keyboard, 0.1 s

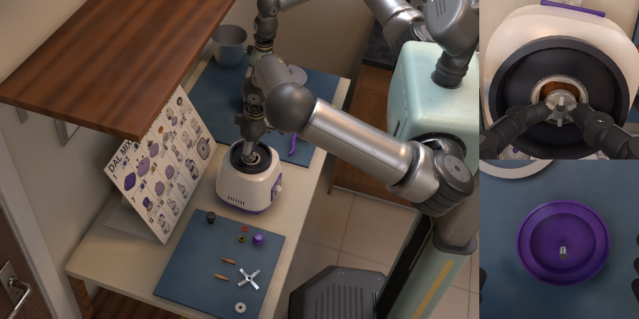R 127 1180 1439, 0 100 0, -50 0 -86, 126, tips 0 -74 145, 23 73 147, 0 73 147, -23 73 147. L 85 1115 1048, 0 100 0, -33 0 -94, 18, tips 0 20 144, 23 -96 134, 0 -15 145, -23 -96 134. Base. Camera 1291, 3 74 67, 100 -5 0

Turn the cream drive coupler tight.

L> f1 e11 x15 index 0 3 1 ring 0 3 1
